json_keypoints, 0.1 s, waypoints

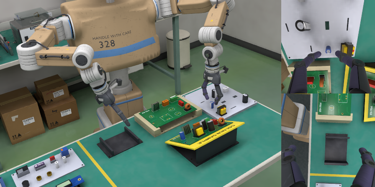R 393 -138 113, -8 33 -94, 98 19 -2, 126, tips 0 -91 135, 0 90 136. L 407 301 58, 0 0 -100, 98 18 0, 38, tips 0 28 146, 0 -27 147. Base. Camera 1539 -429 898, -81 28 -51, 38 92 -8
{"right": {"points": [402.0, -177.2, 225.6, 321.0, -151.6, 113.7, 464.6, -124.4, 111.5], "thumb": [0.0, -91.1, 135.3], "index": [0.0, 90.3, 136.0]}, "left": {"points": [407.6, 301.1, 178.0, 436.0, 306.6, 57.9, 378.5, 296.2, 58.0], "thumb": [0.0, 27.9, 145.9], "index": [0.0, -27.2, 146.5]}, "base": [0.0, 0.0, 0.000]}

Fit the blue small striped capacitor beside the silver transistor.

{"right": {"points": [402.1, -177.3, 225.6, 321.1, -151.8, 113.6, 464.6, -124.6, 111.3], "thumb": [0.0, -91.1, 134.7], "index": [0.0, 91.0, 135.5]}, "left": {"points": [407.9, 301.2, 167.5, 431.7, 305.9, 47.4, 383.3, 297.2, 47.6], "thumb": [0.0, 23.8, 145.9], "index": [0.0, -22.7, 146.5]}, "base": [0.5, -0.4, -0.001]}
